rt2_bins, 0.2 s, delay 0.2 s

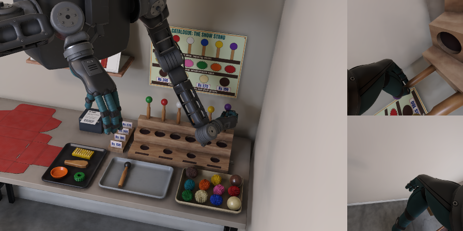R 422 -200 668, 0 0 -100, 100 0 0, 96, tips 15 -12 123, 21 106 124, 4 106 125, -13 107 122. L 143 660 208, -71 70 2, -70 -71 2, 9, tips 14 -37 125, 21 -61 126, 3 -60 127, -10 -40 66. Base. Camera 1091 -641 1170, -60 60 -53, 68 73 7

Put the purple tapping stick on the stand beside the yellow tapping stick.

0 128 128 128 128 128 128 0 128 128 128 128 128 128 128 128 128 128 128 128 128 128 121 128 128 128 255 128 128 128 128 128 128 128 128 128 128 128 128 128 128 128
